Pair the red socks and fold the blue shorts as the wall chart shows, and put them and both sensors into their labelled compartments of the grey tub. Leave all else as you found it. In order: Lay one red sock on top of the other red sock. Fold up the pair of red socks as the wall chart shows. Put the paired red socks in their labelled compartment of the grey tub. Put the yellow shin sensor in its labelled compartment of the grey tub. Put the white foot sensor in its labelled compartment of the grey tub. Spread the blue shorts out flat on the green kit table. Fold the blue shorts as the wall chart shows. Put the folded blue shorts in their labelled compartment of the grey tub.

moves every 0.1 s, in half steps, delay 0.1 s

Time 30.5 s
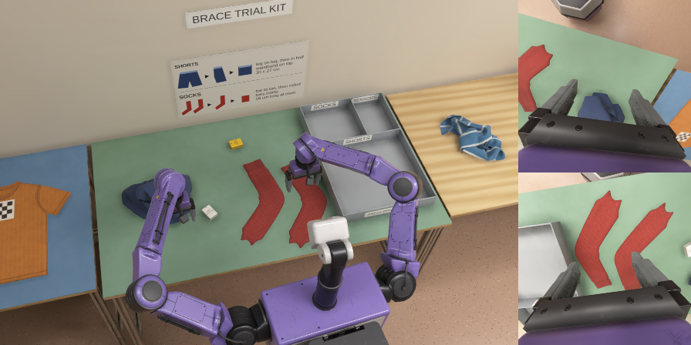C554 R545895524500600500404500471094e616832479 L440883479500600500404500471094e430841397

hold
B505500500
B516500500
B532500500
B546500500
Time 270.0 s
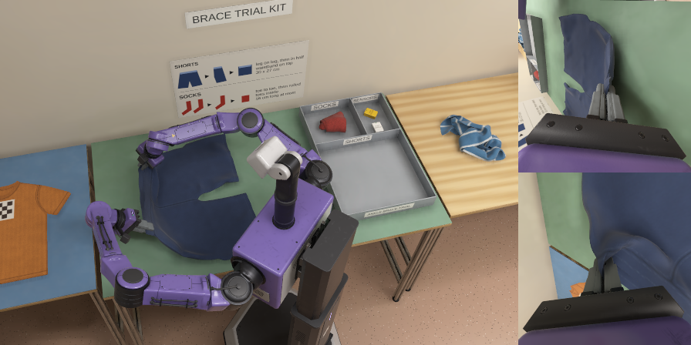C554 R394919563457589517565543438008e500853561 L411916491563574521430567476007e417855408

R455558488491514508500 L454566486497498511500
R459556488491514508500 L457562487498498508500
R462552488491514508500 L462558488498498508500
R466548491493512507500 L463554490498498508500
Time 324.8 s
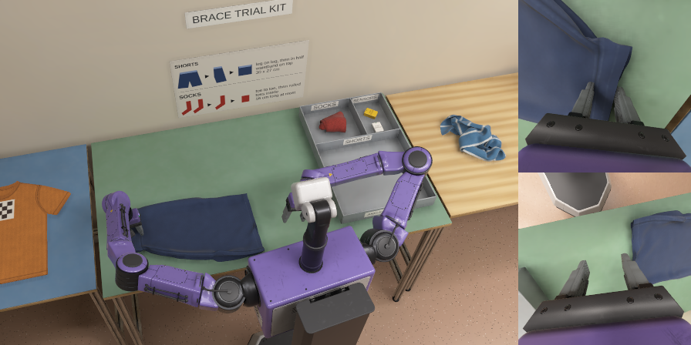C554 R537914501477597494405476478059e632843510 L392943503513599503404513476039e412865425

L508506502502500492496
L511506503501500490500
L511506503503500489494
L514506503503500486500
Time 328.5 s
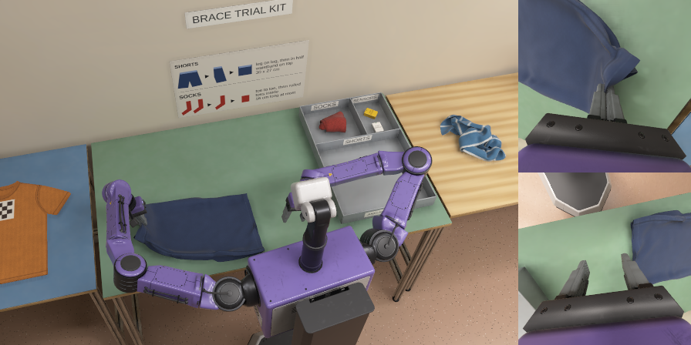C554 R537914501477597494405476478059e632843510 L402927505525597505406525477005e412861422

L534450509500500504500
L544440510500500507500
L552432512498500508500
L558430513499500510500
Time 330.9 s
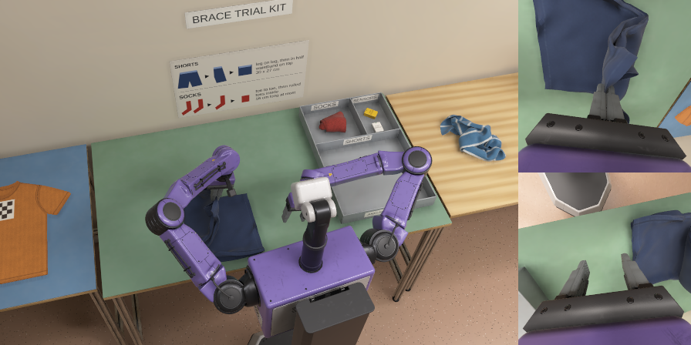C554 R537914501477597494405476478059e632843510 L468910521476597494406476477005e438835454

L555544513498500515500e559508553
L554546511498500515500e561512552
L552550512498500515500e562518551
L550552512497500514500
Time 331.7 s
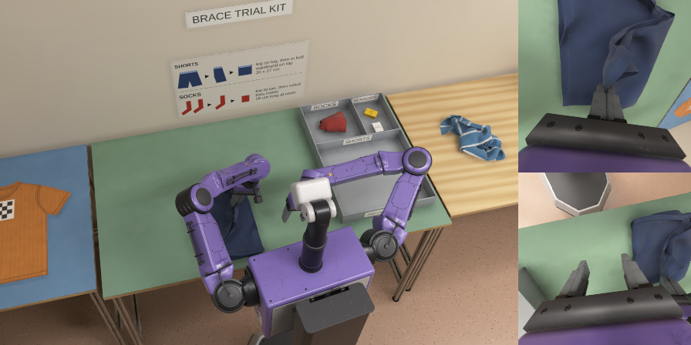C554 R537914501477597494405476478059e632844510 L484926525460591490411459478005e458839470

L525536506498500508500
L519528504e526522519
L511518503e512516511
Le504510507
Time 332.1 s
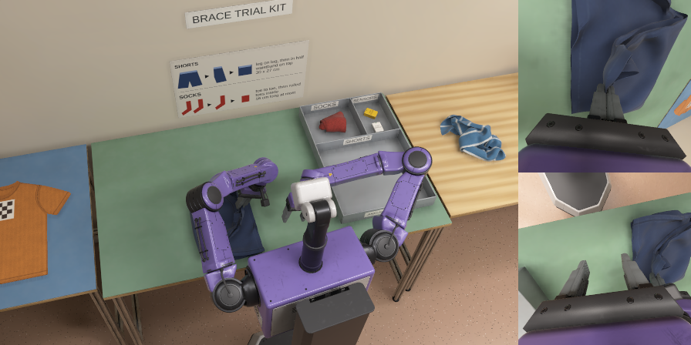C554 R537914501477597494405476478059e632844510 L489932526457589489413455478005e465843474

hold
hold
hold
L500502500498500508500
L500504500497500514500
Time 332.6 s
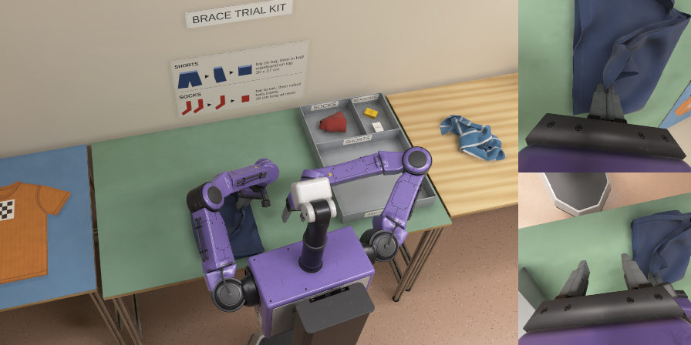C554 R537914501477597494405476478059e632843510 L489932526456589489413455478005e465844475

L503508501495500522500
L503510501494500525500
L504510502494500528500
L504508502494500528500
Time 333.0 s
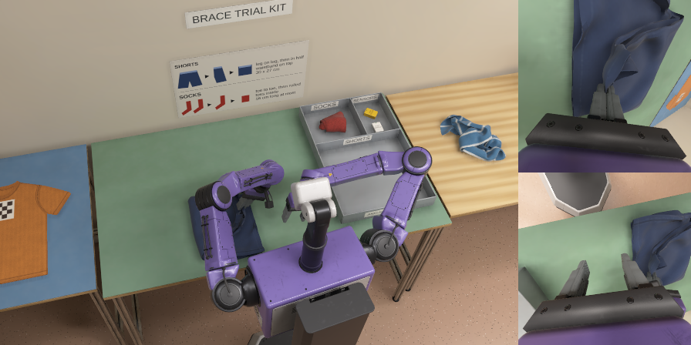C554 R537914501477597494405476478059e632843510 L489934526447584487419445480005e471845477

L506506501495500522500
L506504501496500517510e531520509
L504502500498500508504
L503500501499500506509
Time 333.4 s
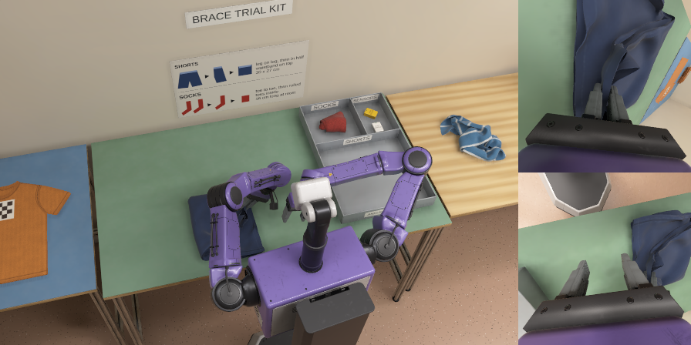C554 R537914501477597494405476478059e632843510 L490935527437576484426435481015e480848479

L503498501
L503494501500502500511
L503492501
L504490502500500500500
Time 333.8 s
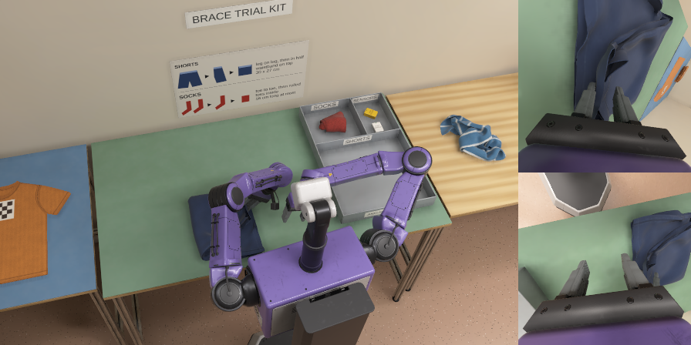C554 R537914501477597494405476478059e632843510 L490934527436575484427434482034e481850479

L508488502500500500500
L515484505500500500503
L523478507501500497500
L529474508
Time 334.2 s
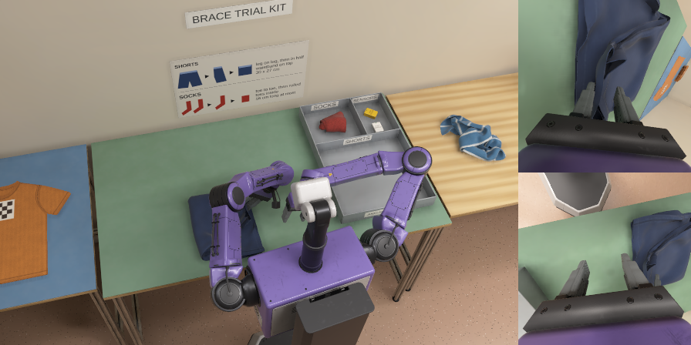C554 R537914501477597494405476478059e632843510 L492932527436575484427434482037e482849479

L532468510501500494500
L535466511501500494500
L533466512503500493500
L532468510502500492503
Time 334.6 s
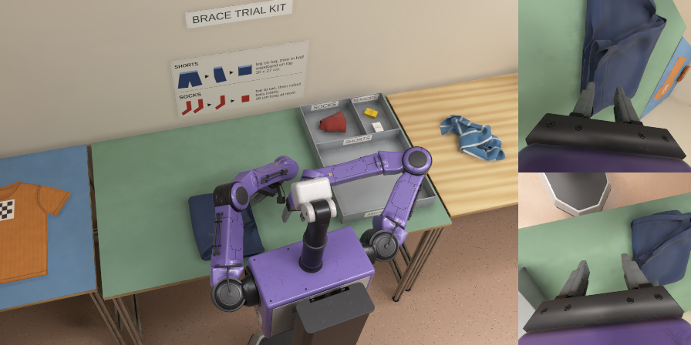C554 R537914501477597494405476478059e632843510 L497927529438577485425436481037e485847479

L525472510502500492500
L520478509502500492504
L510484508503500489500e486496500
L505490508503500486506
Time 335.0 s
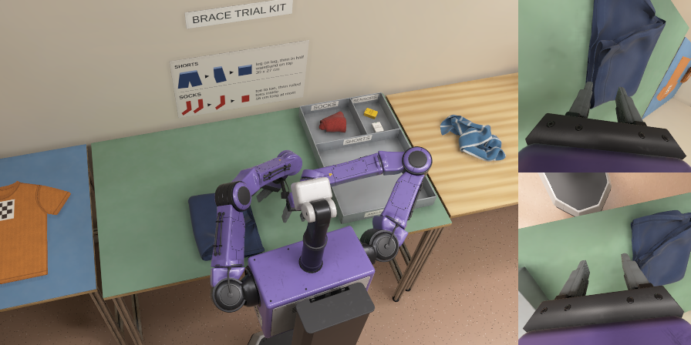C554 R537914501477597494405476478059e632843510 L501923531442580486422440481043e486845478

L498492513504500481500
L494494518507500477508
L493496523507500474500
L493496526508500471508
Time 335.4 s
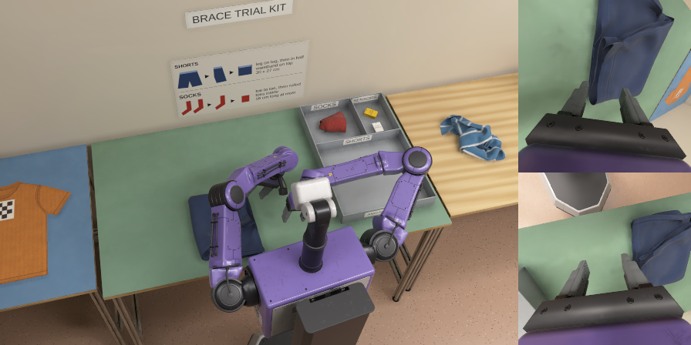C554 R537914501477597494405476478059e632844510 L501922533451586488416449479057e481844478

L494496528507500470500
L492496529507500470506
L491498527508500471500e446512496
L491498524507500474504
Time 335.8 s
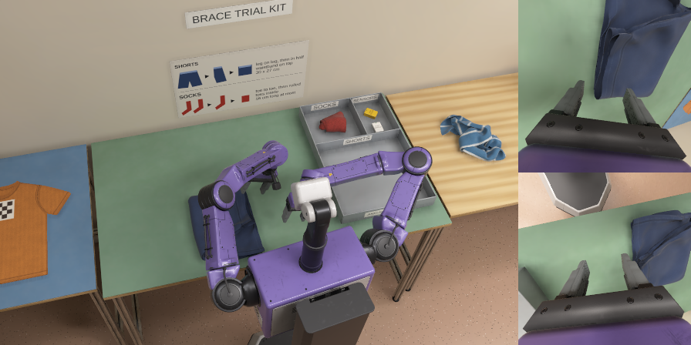C554 R537914501477597494405476478059e632844510 L500921537466593491409465478071e474844477

L492500521507500477500
L493498516504500481500
L495500510
hold
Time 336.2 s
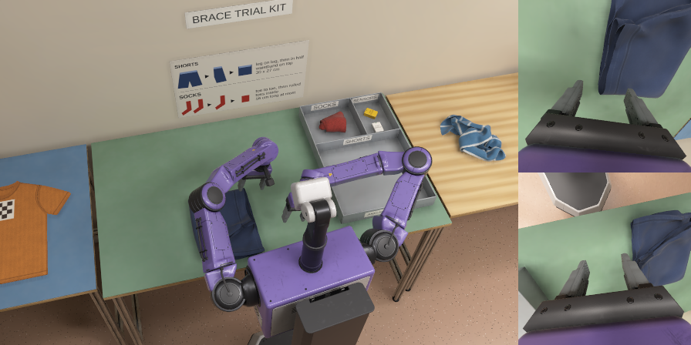C554 R537914501477597494405476478059e632844510 L499921541478597495406477476075e466846476

L499500503
hold
hold
hold
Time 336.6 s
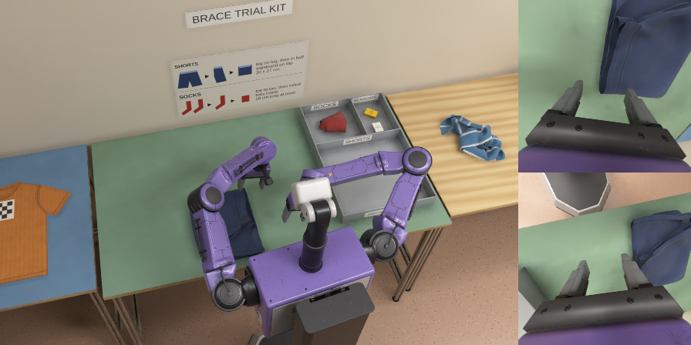C554 R537914501477597494405476478059e632844510 L499921541479598495405478477075e465846476

R490504495502504499503 L498504497
R478510488501508497500 L496508493501498497500
R465518482500514496500 L495514492
R455522476501518494500 L493518488
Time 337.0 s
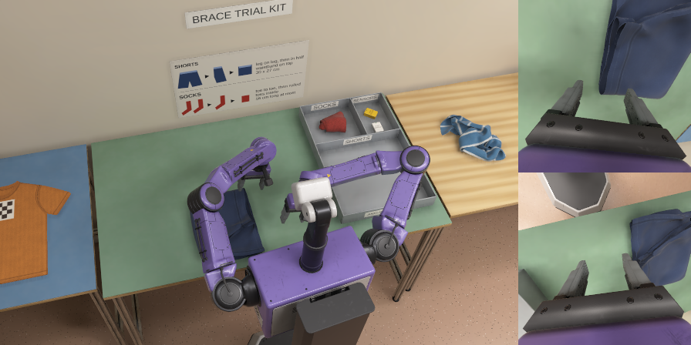C554 R535915500477597495405477481062e630843511 L499922541480598495405479476075e465846476

R448526473501520494500 L493522488501498497500
R446528470501522494504 L492524486501498497500
R444532471501524494500 L493526488501498494500
R444532471501524494500 L493526488
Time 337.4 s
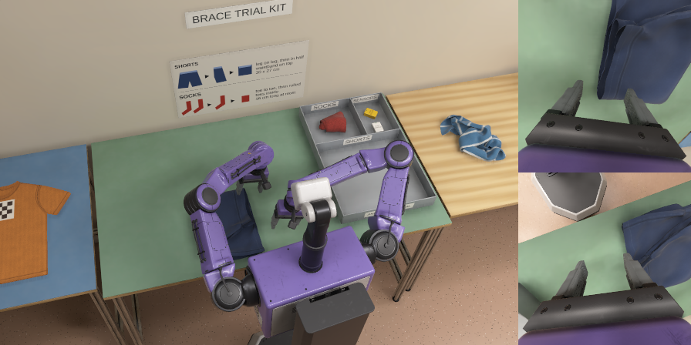C554 R527919496481598498402481491066e618840514 L497925539481598495405480475075e463847475

R445534473501524494500 L492526491
R449534475500524493500 L493524493501500497500
R456534478499522494500 L495524496
R463534483500520496500 L498524497e489516502
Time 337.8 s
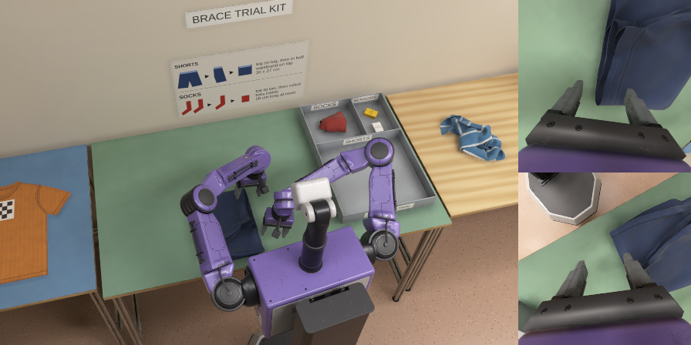C554 R518925492485599501401484505066e603840517 L496929537483598496405483474075e460848475

R471534487500516496500 L499526498
R476534491500514496500 L499526498501500497497
R480536494500512496500 L499526498501500497497
R481538493500512496500 L497526499
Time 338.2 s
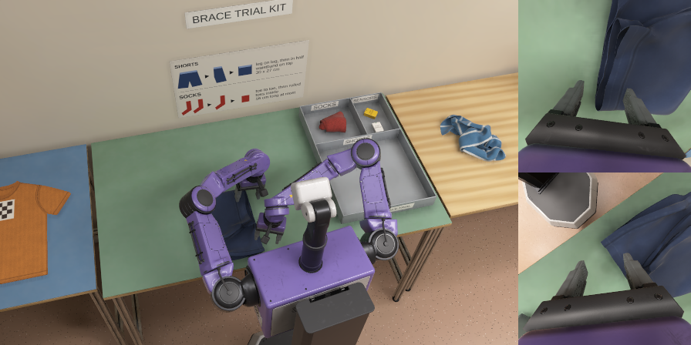C554 R514930490488599502402488514066e593842517 L496934537484599496405483475072e459850475

R482538494500512496500 L499524498
R482538494499512498500 L497522499
R485536495499510498500 L499520498
R490532495499508498500 L499520498
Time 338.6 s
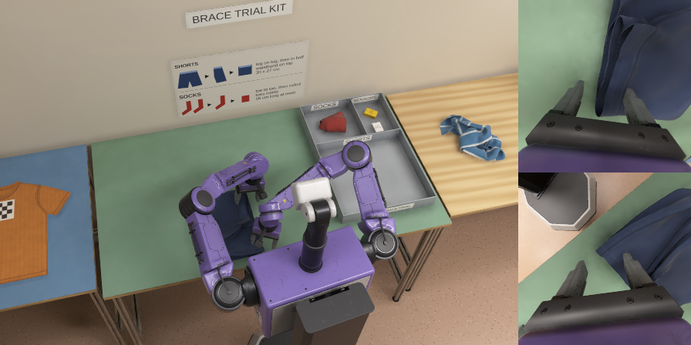C554 R511936489490599502403490521066e586845518 L495937537485599496405484475072e458852476

R493526497501506497500 L499516498
R494520499501506497500 L500512500
R497512499 L500506500
hold
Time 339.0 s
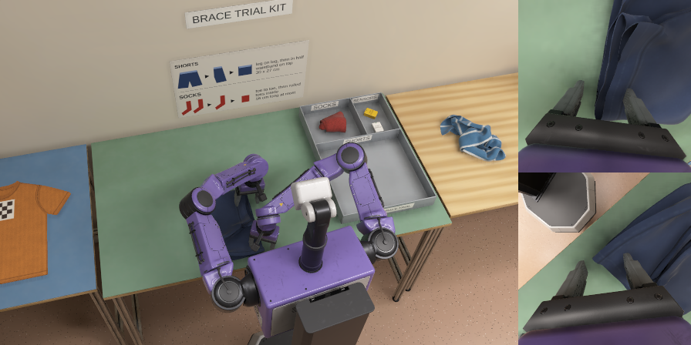C554 R509941488492600503404491525066e582847518 L495940537485599496405484475072e459853476

R500502500
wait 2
L500502500
R500504500500500500503 L500504500
R500506500500500500503 L500506500
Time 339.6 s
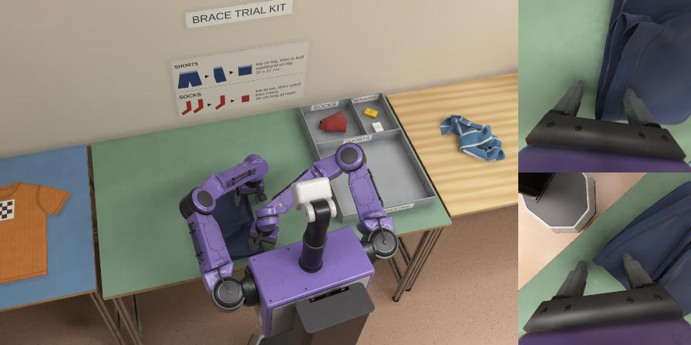C554 R509941488492600503404491525067e581848518 L495940537485599496405484474072e459853476

R500506500 L500508500
R499506498 L497508499
R499506498 L497508499
R500506500 L497508499
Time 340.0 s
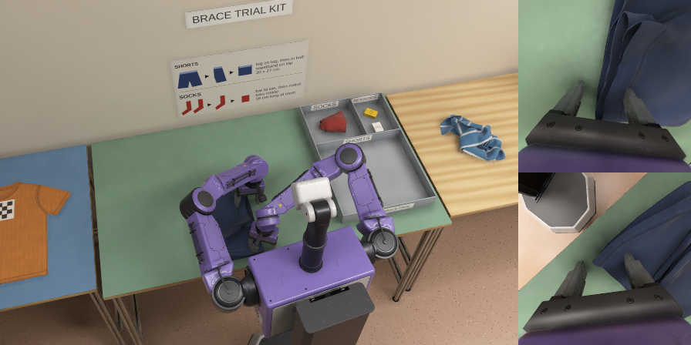C554 R509942488492600503404491525069e581848518 L495942537485599496405484475072e459854476

R500506500 L499510498
R500506500 L500510500
R498506501 L499510498
R498506501
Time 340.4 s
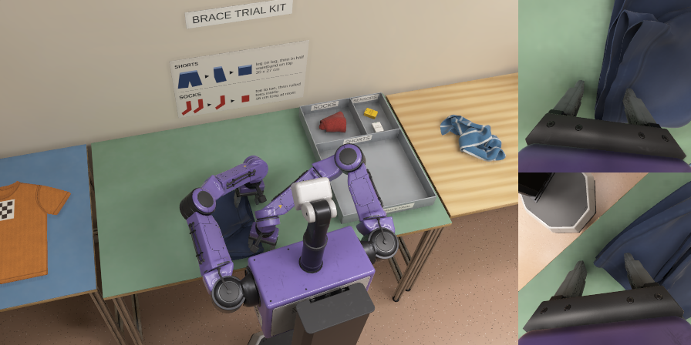C554 R509943488492600503404491525069e581849518 L495942537485599496405484474072e459854476

L499508498
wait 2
R497506502 L497506499
R494506501499500503494 L494506499498500501495
R490506504 L492506498499500503500
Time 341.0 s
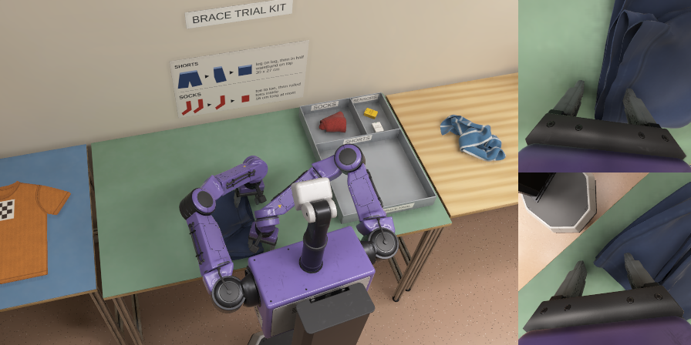C554 R509943488493600502404492525069e580849518 L495942537485599496405485474072e458854476

R488504503500500504493 L489506497499500503494
R484504505501500506500 L488506496499500506500
R484504505501500506494 L486506497499500506494
R484504505501500506500 L486506497497500507500
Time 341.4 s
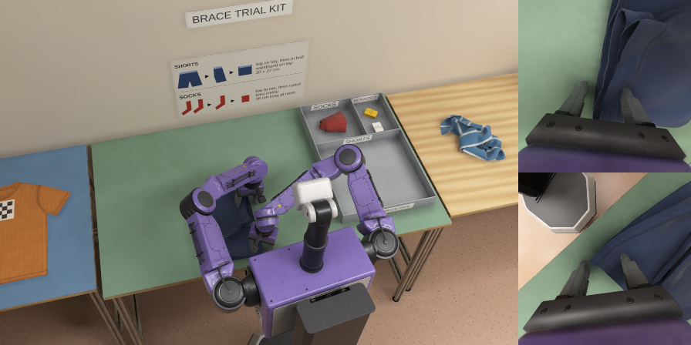C554 R509943488492600502404492525059e580849518 L494942536484599496405484474062e458854476

R486504504501500506493 L486504497497500507493
R484504505 L486506497497500507500
R486504504501500506490 L487504498498500508494
R486504504503502508490 L486504497496500509500
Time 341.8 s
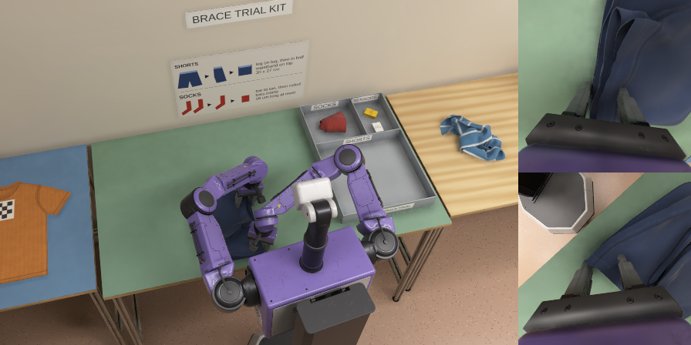C554 R507943489490599503404490525047e580849518 L493942536481598495405481474050e459854476

R488504503503502508495 L487504498497500511492
R488504503503502508500 L486506497497500511500
R488504503503500508493 L487504498497500511494
R483504503502500511500 L486504497497500514500
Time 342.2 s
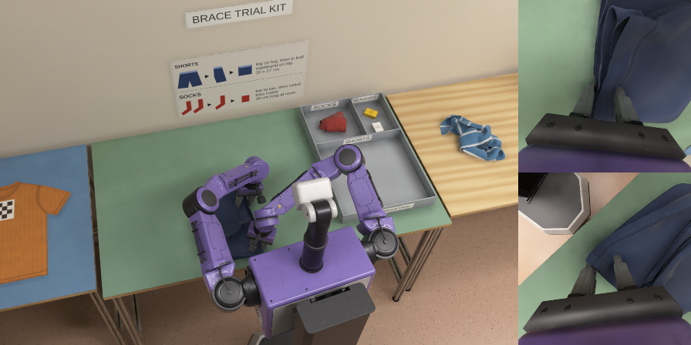C554 R506943489487599504404486525034e580849518 L492942536476597494406475475037e461853477

R485504502503500512494 L486504497495500515493
R486504504503500512500 L486506497494500518500
R488504503504500514493 L489504497494500520494
R486504504504500518500 L487504498493500523500e535512511
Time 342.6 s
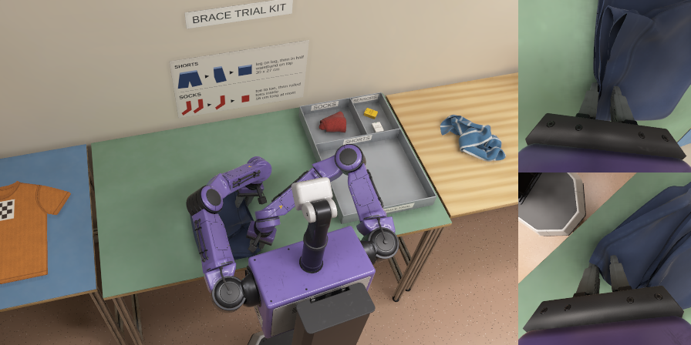C554 R504943490482598505405481525023e581850518 L490942535469595492409468475025e464853478

R488504503505500520500 L489504497493500523500
R488504503504500518500 L490504499494500518500
L492506498
R490506504500502504492 L492506498498500504490
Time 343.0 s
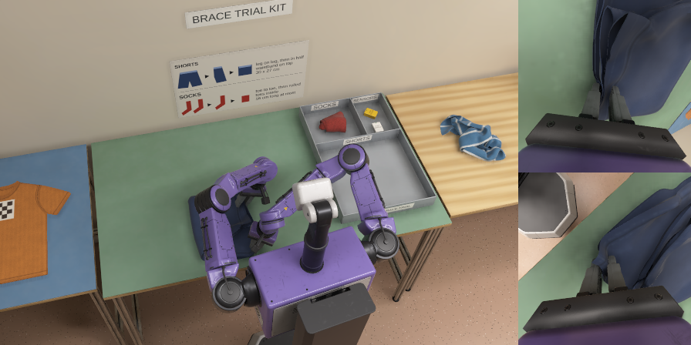C554 R503943490473596507407472524016e584850519 L489942535458590489413456476020e470854480

R490508504501502502492 L492508498498500501490
L494506499500500500493
L497506499500500500494
L497508499500500500495
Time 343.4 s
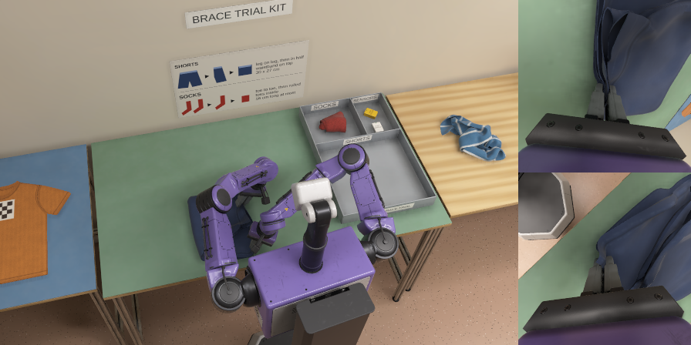C554 R502943490471595508408470524008e584850519 L488941535456589488414454477010e471854480

L497510499499500498495
L497508499499500498495
hold
hold
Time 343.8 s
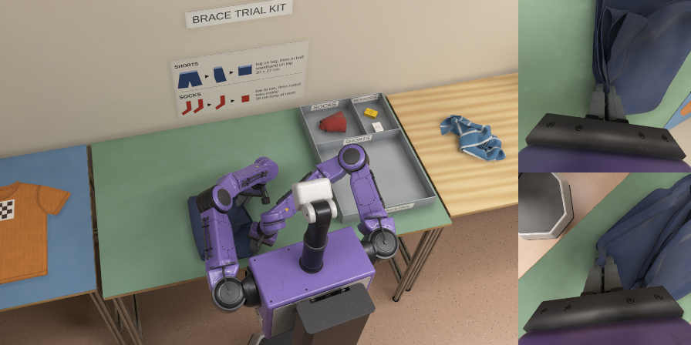C554 R502943490470595508408469524008e584850519 L488941535455589489414454477009e471854480

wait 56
R497496499 L499504498
R497486499499498498500 L498494497500500496500
R494470499 L496480498500500493500
R494458499499498498500 L495466496501500490500
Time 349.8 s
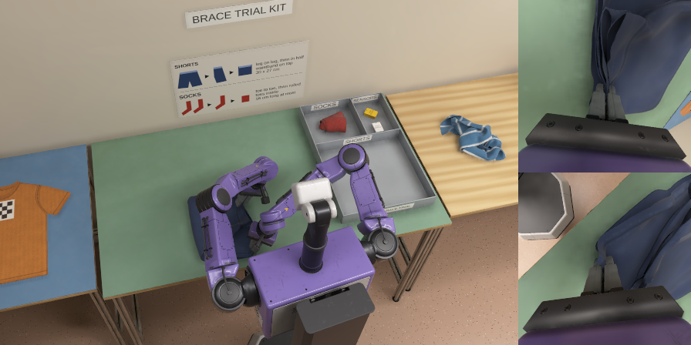C554 R502942490471595508408470524008e584850519 L488940535456589488414454477008e471853479

R493446497498498497500 L492452495501500490500
R492440495498496497495 L491442494501500490500e467466481
R490436495498496497500 L490438495501498490500e466466479
R490436495498496497500 L487438494503498489500e464464476
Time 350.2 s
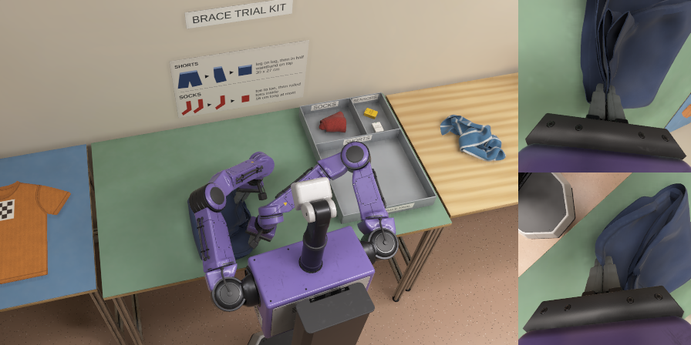C554 R501933490472596507407471523005e585846518 L487933534461591489412460477007e467848477

R490434495500494496500 L487434494503498489500e463466474
R489430493499492494500 L485432491503498486500e459462469
R488426491499488494500 L483426487504496483500e456460464
R485422488499486494500 L477422486506494482500e453460459
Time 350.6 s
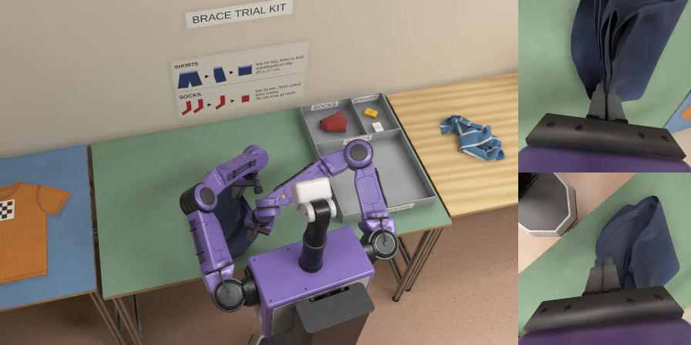C554 R499922489474596505406474520005e586842516 L485922533468594490409466475007e460843473

R486420485499482494500 L473418484506492482500e450462453
R488418484499478494500 L472418482506490482500e449466452
R490420485499476494500 L474420481506488482500
R494424487499476494500 L473424479506488482500
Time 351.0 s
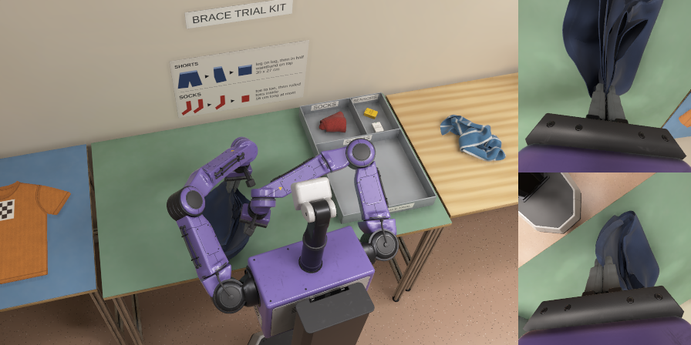C554 R497909487477597502403477510005e586837514 L480909530478597492408477470007e452836465

R499430487499474494500 L475428478504486483500
R503434489500474496500 L472432475505484485500
R508438486500470496500 L473436472506480487500
R510438486501468497500 L473438468506476487500e464480447
